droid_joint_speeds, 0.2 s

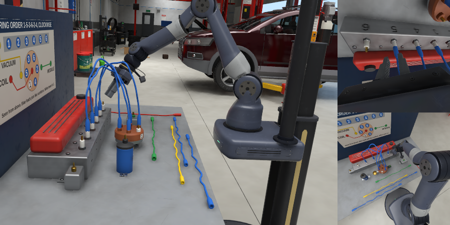R joints 18 39 82 41 39 -73, 632 -92 991, 53 26 -81, -44 90 0, 23. Torso joints 518. Base. Camera 456 1227 1293, -6 -96 -27, -100 5 6

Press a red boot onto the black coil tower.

[-0.03, -0.26, 0.05, -0.92, -0.08, 1.44, 0.79, 0.000, 0.000, 0.000, 0.00]
